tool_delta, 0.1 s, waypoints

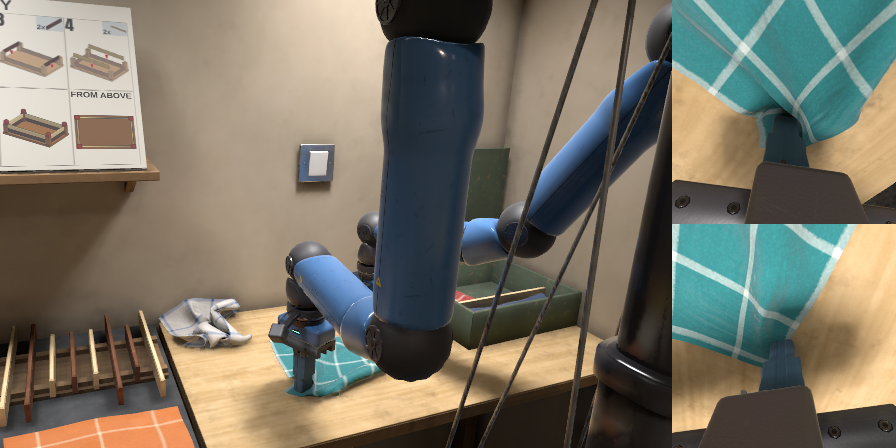R 103 535 1122, 2 100 -3, -74 4 68, 0. L -28 535 893, -1 100 0, 78 1 -63, 0. Base. Camera 549, 1 26 97, 100 -5 0

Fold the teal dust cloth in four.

R500500501501500500502 L500500497499500500502 B500500500
